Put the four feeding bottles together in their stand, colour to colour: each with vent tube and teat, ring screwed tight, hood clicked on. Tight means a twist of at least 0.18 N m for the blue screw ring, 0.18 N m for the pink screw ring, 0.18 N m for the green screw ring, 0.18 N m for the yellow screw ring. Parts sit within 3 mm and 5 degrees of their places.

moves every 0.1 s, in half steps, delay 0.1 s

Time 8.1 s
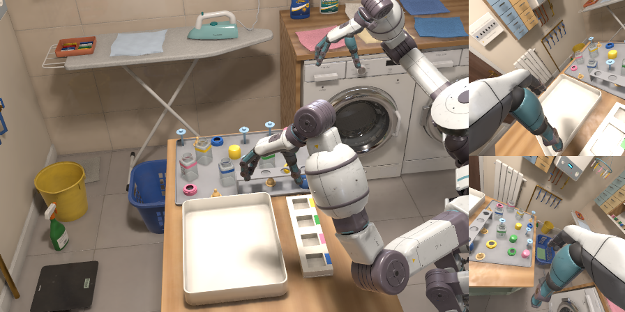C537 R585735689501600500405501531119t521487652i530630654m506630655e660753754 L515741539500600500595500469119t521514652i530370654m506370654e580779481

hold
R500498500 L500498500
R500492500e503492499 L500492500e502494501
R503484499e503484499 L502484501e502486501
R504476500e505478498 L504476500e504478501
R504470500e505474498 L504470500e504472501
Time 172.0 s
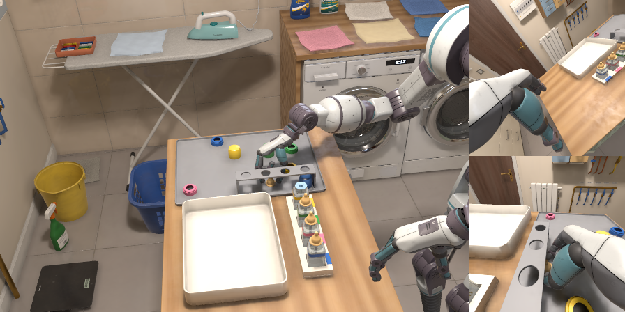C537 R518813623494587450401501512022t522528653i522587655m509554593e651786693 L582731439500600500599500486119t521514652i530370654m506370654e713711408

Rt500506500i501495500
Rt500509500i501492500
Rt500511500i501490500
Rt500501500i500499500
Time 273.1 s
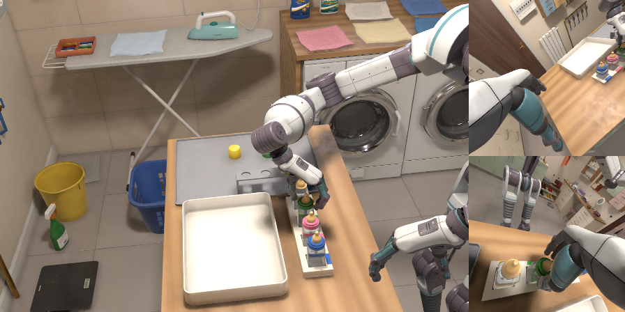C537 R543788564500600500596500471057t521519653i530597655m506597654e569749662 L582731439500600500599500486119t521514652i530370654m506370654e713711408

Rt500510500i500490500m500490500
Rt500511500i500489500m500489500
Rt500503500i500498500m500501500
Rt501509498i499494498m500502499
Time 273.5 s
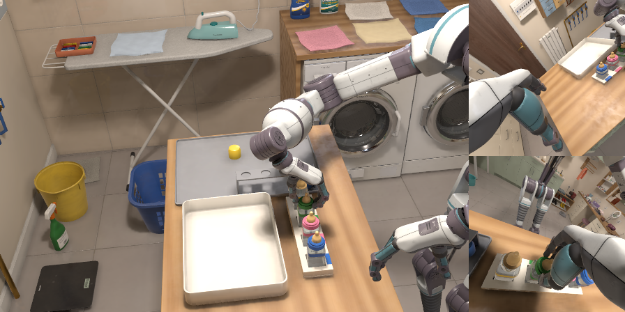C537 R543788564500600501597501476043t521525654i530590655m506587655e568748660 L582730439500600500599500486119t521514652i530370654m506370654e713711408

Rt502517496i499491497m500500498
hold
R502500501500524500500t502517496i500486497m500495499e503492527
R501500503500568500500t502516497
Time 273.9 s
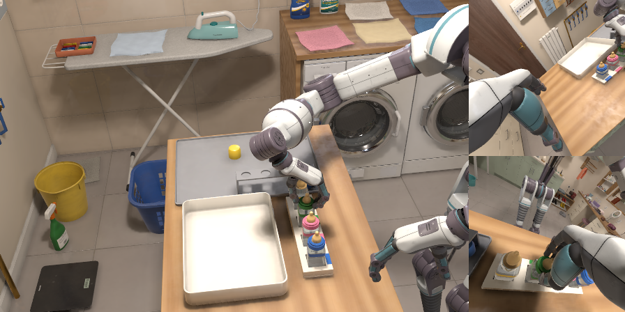C537 R543788564500600501595501470042t521528653i530591654m506589653e568748662 L582731439500600500599500486119t521514652i530370654m506370654e713711408

R502502505500602500500
R503502503497616501500e559506604
R501502503497612503500
R502504501497604503500
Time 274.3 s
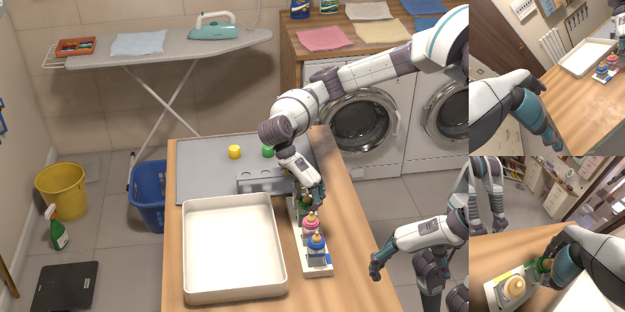C537 R543788564500600503547503412042t520527653i531591654m506588653e578748681 L582730439499600500599501486119t521514652i530370654m506370654e713711408

R501504498496598500500
R501504498496594500500
R500504500497590501500t504517497
R503504499497588503500
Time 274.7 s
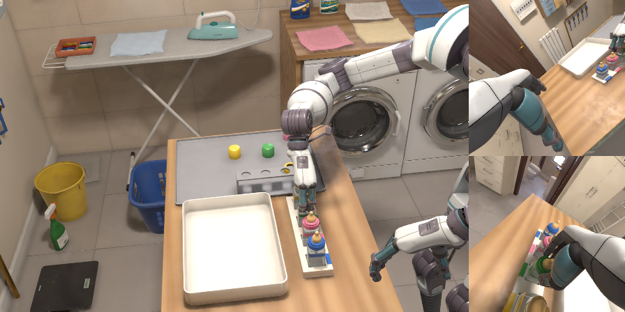C537 R543788564501600502488502401042t520527653i531590654m506588653e585749690 L582731439500600500599500486119t521514652i530370654m506370654e713711408

R501504498499588504500
R501504496499588502500
R500504496499596502500
R500504496501604503500
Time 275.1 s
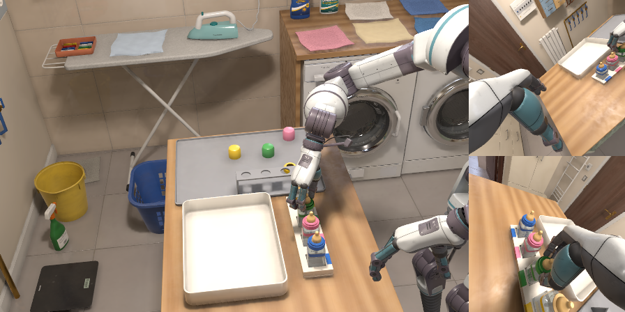C537 R543788564502600500425502434042t520527653i531590654m506588653e592758689 L582731439500600500599500486119t521514652i530370654m506370654e713711408

R499504497502610501500
R499506497502610501500e499578384
R501504496504580501500
R501504496506536502500
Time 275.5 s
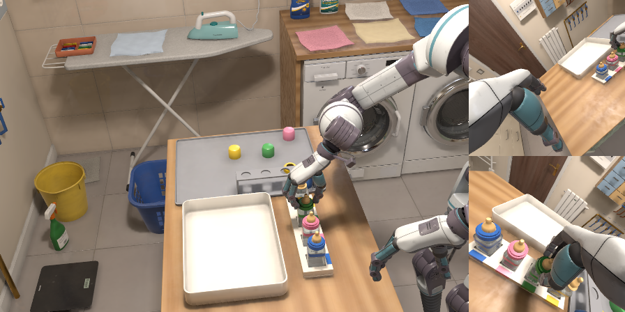C537 R543788563502600498400502499042t521527653i531590654m506587653e593773670 L582731439500600500599500486119t521514652i530370654m506370654e713711408

Re494500487
hold
Rt505518497i499487498m500497500
hold
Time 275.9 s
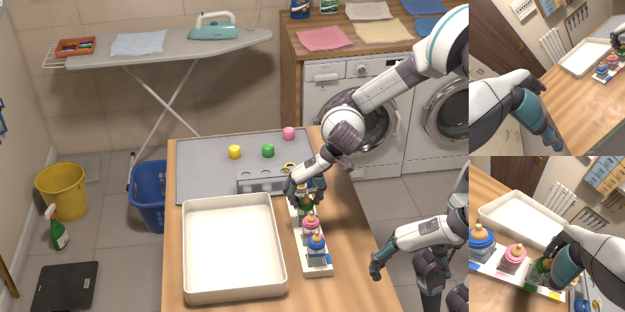C537 R543788563501600500400501503042t521527653i531590654m506587653e593773668 L582730439500600500599500486119t521514652i530370654m506370654e713711408

hold
hold
hold
Rt502514497i499489498m500498499
Rt501505499i500496499m500499500
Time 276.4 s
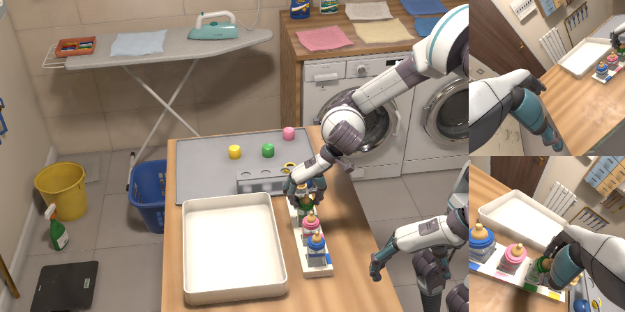C537 R543788563501600500400501503042t522526653i530591654m505587653e593773668 L582731439500600500599500486119t521514652i530370654m506370654e713711408

Rt500499500i500501500m500501500
hold
Ri500501500m500501500
R500504500t500499500i500501500m500501500
Rt500498500i500503500m500503500
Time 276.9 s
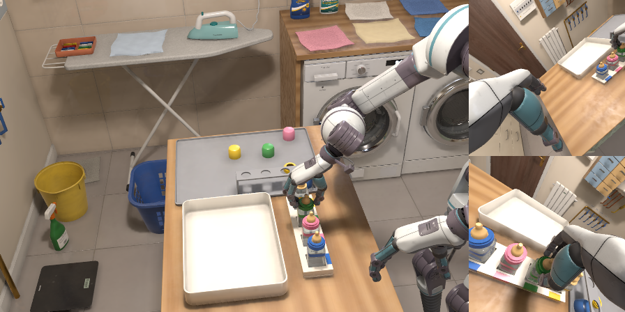C537 R543789563502600501400502503046t522524653i530592654m505589654e593773668 L582731439500600500599500486119t521514652i530370654m506370654e713711408

Rt500495500i500505500m500507500
Ri500504500
Rt500498500i500501500m500504501
R500500500500496500500t500499500
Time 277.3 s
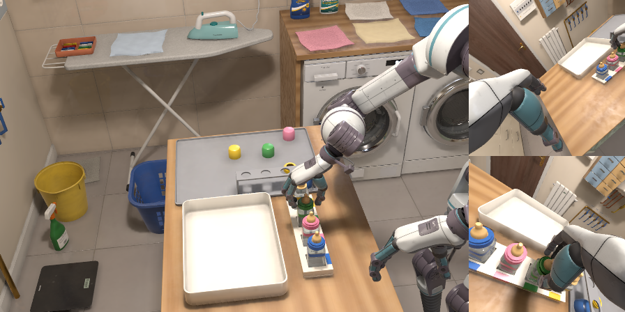C537 R543789563502600501400502503055t521520653i530597654m505595654e593773668 L582730439500600500599500486119t521514652i530370654m506370654e713711408

R500492500500458500500t500498500i500501500m500502501
R500484500500414500500
R500482504498392499500t500499500e491412612
R502486505496390499500e490408603
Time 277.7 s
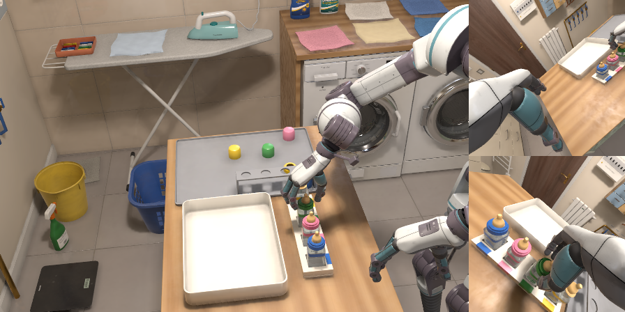C537 R543787563501600503411502454058t521519653i530597654m505597655e591762682 L582730439499600500599500486119t521514652i530370654m506370654e713711408

R501492503494398498500
R499496502494406498500
R499498502496410499500
R501498503497412497500
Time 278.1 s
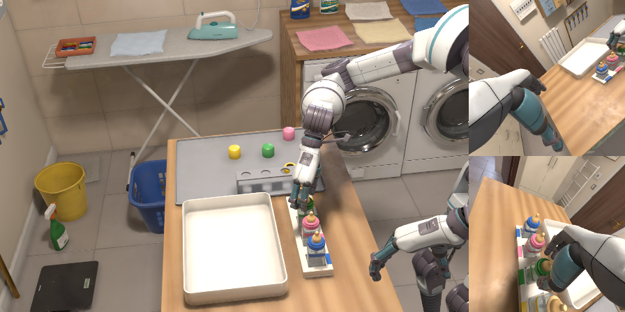C537 R543786564499600503462502407058t521519653i530597654m505597655e588748693 L582731439500600500599500486119t521514652i530370654m506370654e713711408

R499498502497412497500
R499498502499410497500
R499498502500406496500
R501500498500402496500
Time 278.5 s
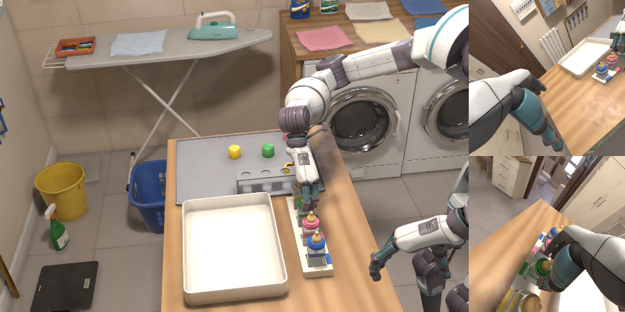C537 R543786565499600501527502404058t521519653i530597654m505597655e581744688 L582730439500600500599500486119t521514652i530370654m506370654e713711408

R499504497501394496500
R499510497503388499500
R497512497503384499500
R499512497503398497500t500503500i500498500m501497500
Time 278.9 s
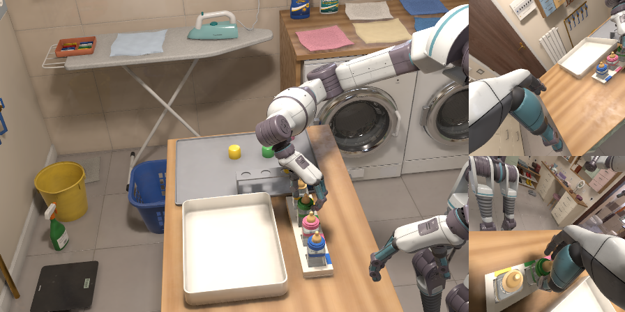C537 R543787564499600500587501451058t521519653i530597654m505597655e570745670 L582731439500600500599500486119t521514652i530370654m506370654e713711408

R499506497503440497500t500507500i500494500m501493500
Rt500510500i500491500m500490500
Rt500511500i500489500m500489500
Rt500500499i500498500m500494500
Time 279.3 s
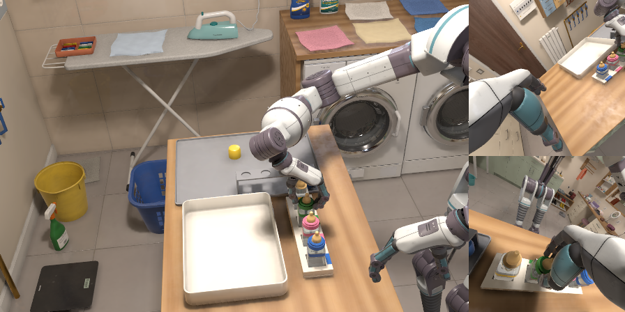C537 R543788564500600500597500476045t521525653i530591655m506589655e567745662 L582731439500600500599500486119t521514652i530370654m506370654e713711408

R500500500t500504499i500498499m500499499
Rt501512497i499495498m500498498
Rt502519496i499491498m500497498
R500500500500512500500i499490498m500495498
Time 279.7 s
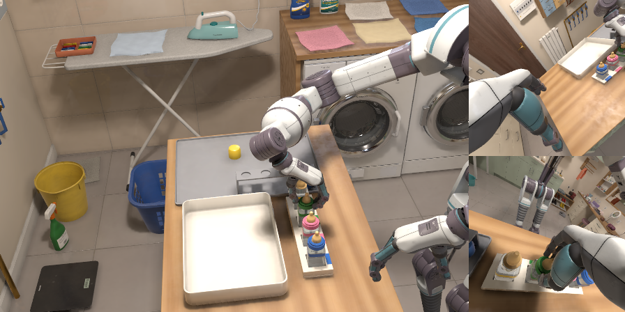C537 R543788564500600501597500476043t521526653i530590654m506588654e567745662 L582731439500600500599500486119t521514652i530370654m506370654e713711408

R502500501500554500500t501517497i500489498m500494498
R503502503499594502500
R502502505499614502500
R500502504497614501500
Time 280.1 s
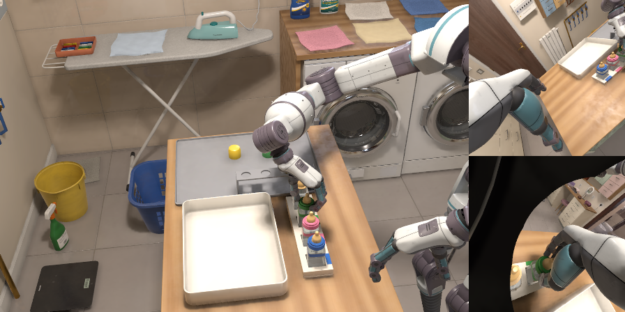C537 R543788564500600502569502427042t521526653i530590654m505588654e574747675 L582731439500600500599500486119t521514652i530370654m506370654e713711408

R502502501497606501500
R500504500497600503500
R500504500497594503500
R500504500497588501500
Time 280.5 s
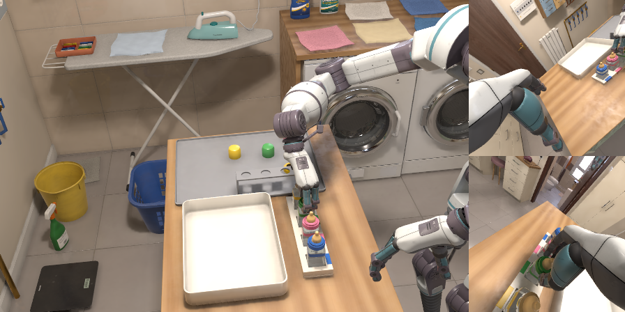C537 R543789564501600502502502400042t521526653i530590654m505587654e584747691 L582731439499600500599501486119t521514652i530370654m506370654e713711408

R501504498497586501500
R501504498499586502500
R501504496499586502500
R501504496501592503500
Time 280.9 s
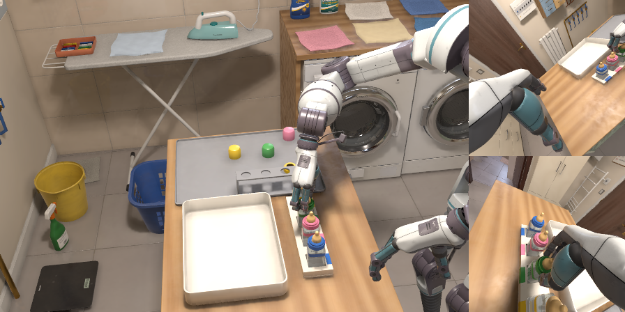C537 R543789564502600501443502418042t521526653i530590654m505588654e590752693 L582731439500600500599500486119t521514652i530370654m506370654e713711408

R501504496501602503500
R501504496501610503500
R499504497504614501500
R499504497504594501500e497568392
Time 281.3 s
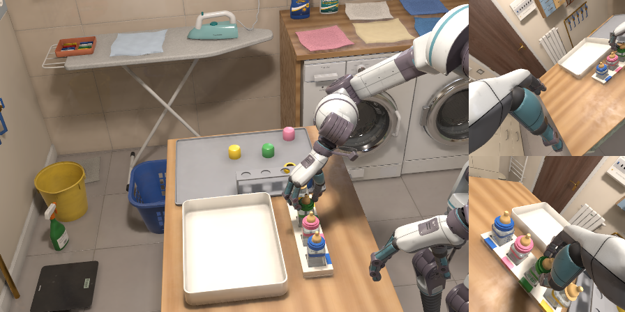C537 R543789564502600499402502481042t520526653i530590654m505587654e593768677 L582730439500600500599500486119t521514652i530370654m506370654e713711408

R501504496504550501500
hold
R502504501504502500500
hold
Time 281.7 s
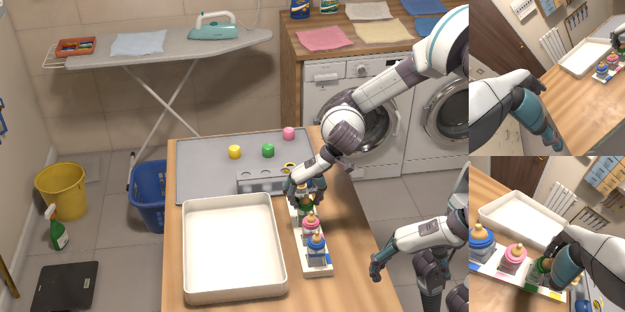C537 R543789563501600499400501503042t521526653i530590654m505587654e592772669 L582731439500600500599500486119t521514652i530370654m506370654e713711408

R501504498
hold
hold
hold
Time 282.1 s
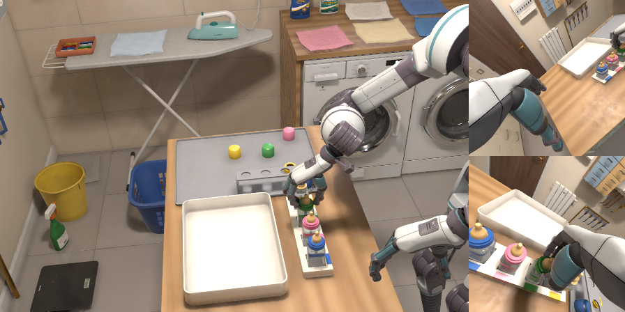C537 R543789563501600500400501503042t521526653i530590654m505587654e592772669 L582731439500600500599500486119t521514652i530370654m506370654e713711408

Rt503516497m501495499
Rt501507499i500496500m500498500
Rt499500500i500501500m499500500
Rt500499500m500501500
Ri500501500
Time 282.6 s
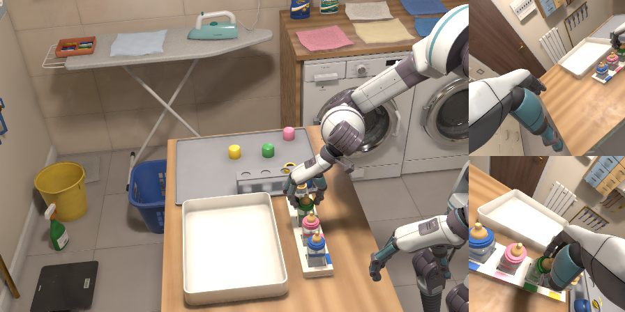C537 R543789563501600500400501503045t520524653i530591654m505588654e592772669 L582731439500600500599500486119t521514652i530370654m506370654e713711408

Rt500499500i500501500m500501500
Rt500499500i500502500m500502500
R500502500t500496500i500504500m500504500
Ri500503500
Ri500501500
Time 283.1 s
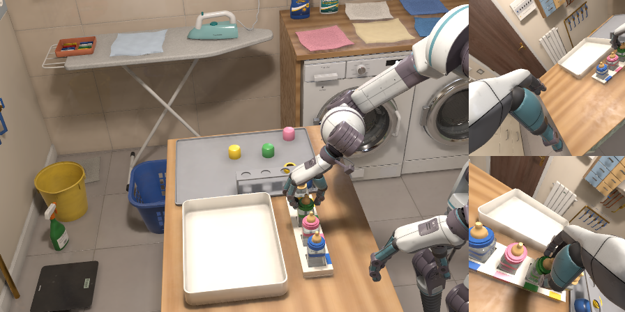C537 R543789563502600500400502503050t520522653i530594654m505592654e592772669 L582731439500600500599500486119t521514652i530370654m506370654e713711408

R500500500500498500500t501500500i500499500m500502500
R500494500500466500500t501498500i500502500m500504500
R500484500500422500500
R501480503500396500500e493416609
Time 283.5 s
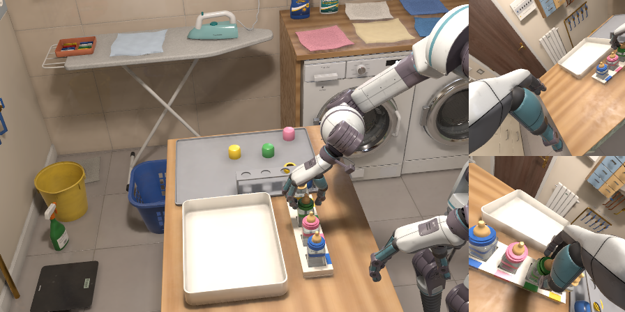C537 R543788563502600501401502486055t521520653i530595654m505595654e592767676 L582731439500600500599500486119t521514652i530370654m506370654e713711408

R503486503496390499500e492408604
R501492503494396498500
R499496502494406498500
R499496502496410499500
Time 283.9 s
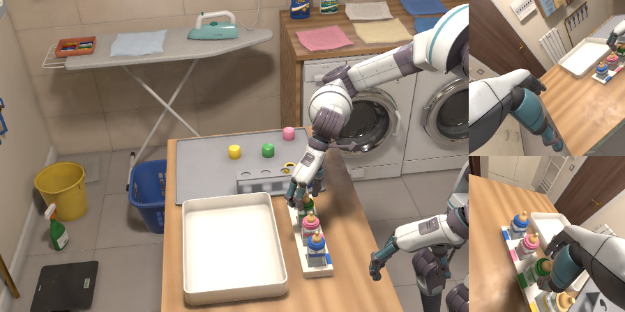C537 R544786564500600503438502422057t521519653i530597654m505597654e589751692 L582731439500600500599500486119t521514652i530370654m506370654e713711408

R499498502497412497500
R499498504497414497500
R499498502497412497500
R499498502499408497500
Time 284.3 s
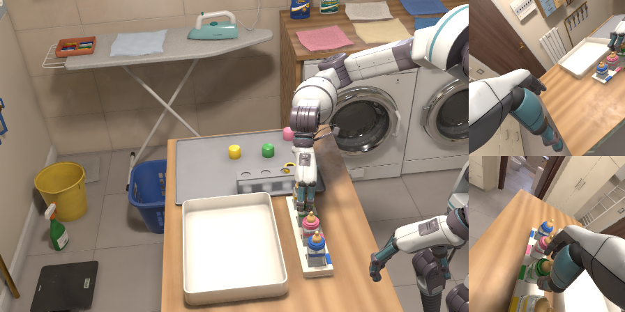C537 R543786564499600502497502400057t521519653i530597654m505597654e583744691 L582731439500600500599500486119t521514652i530370654m506370654e713711408

R500500500501404496500
R498502499501396496500
R499508497501388496500
R497512497501386496500
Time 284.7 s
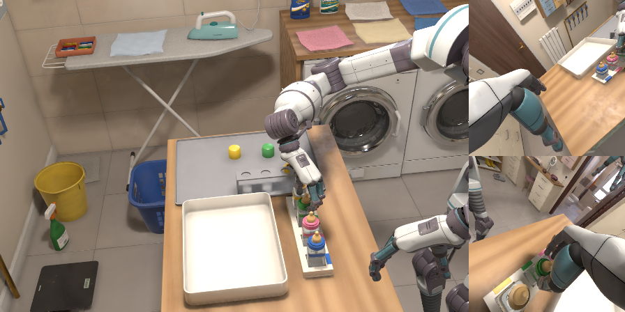C537 R543786565499600500564501423057t521519653i530597654m505597654e573745676 L582731439500600500599500486119t521514652i530370654m506370654e713711408

R497512497503392499500t500503500i500499500m500499500
R499506497503430499500t500506500i500495500m500495500
Rt500509500i500492500m500492500
R502500501504496500500t500511500i500490500m500490500
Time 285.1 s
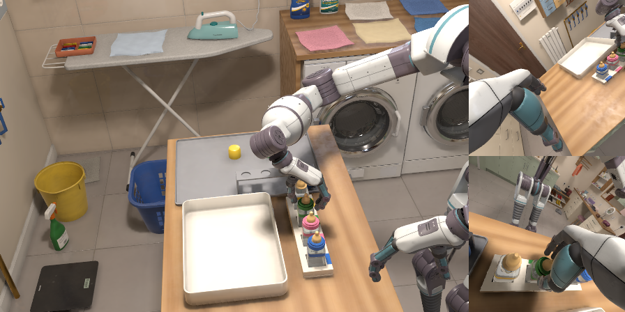C537 R543789564500600500597500474051t521522653i530594654m505594654e567745663 L582731439500600500599500486119t521514652i530370654m506370654e713711408

Rt500499500i500501500m500501500
Rt501504499i499498499m501502499
Rt502511498i499494499m501500499
Rt502516497i499490499m500496499
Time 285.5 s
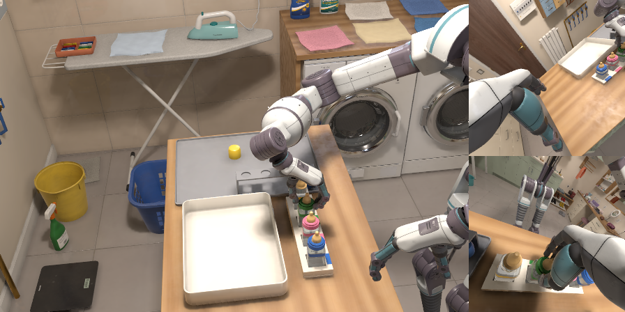C537 R543789564500600501597500475045t521525653i530592654m506591654e567745662 L582731439500600500599500486119t521514652i530370654m506370654e713711408

R500500500500508500500
R502502501500546500500t501516497i500487498m500494499
R501502503499586502500
R501504503499608502500
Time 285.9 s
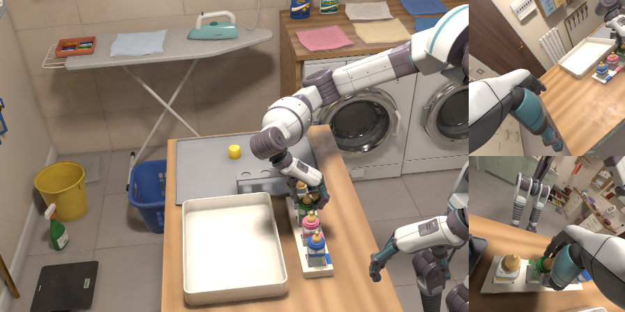C537 R543789564500600502589501454042t521527653i530591655m506589654e570746670 L582731439500600500599500486119t521514652i530370654m506370654e713711408

R501504503497612501500e557500603
R501504503497608503500
R500504500497600503500
R501504498497594503500
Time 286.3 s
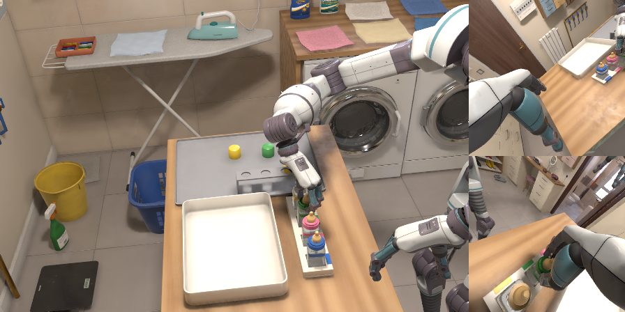C537 R543789564500600503530502405042t520527653i530590654m506589653e581745688 L582731439499600500599500486119t521514652i530370654m506370654e713711408

R501506498497588501500
R500506500497586501500
R501504498499586502500t504517497
R501504498499586502500
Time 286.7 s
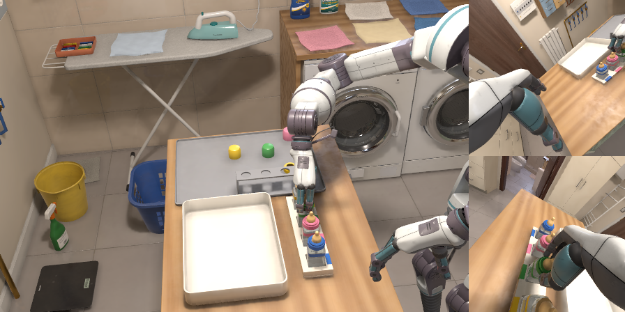C537 R543789564502600501467502406042t520527653i530590654m506589654e588747694 L582731439500600500599500486119t521514652i530370654m506370654e713711408

R501506498499590502500
R501506498501600503500
R499506497503608503500
R500506496504610501500
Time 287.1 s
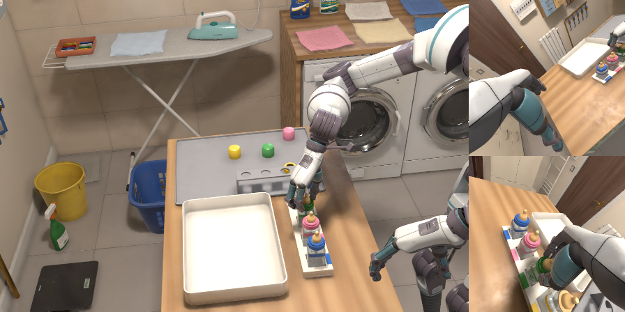C537 R543789564502600499415502448042t520527653i530590654m506588653e591760685 L582730439500600500599500486119t521514652i530370654m506370654e713711408

R500506496504596501500
R501506498504556501500
Rt511517497
hold
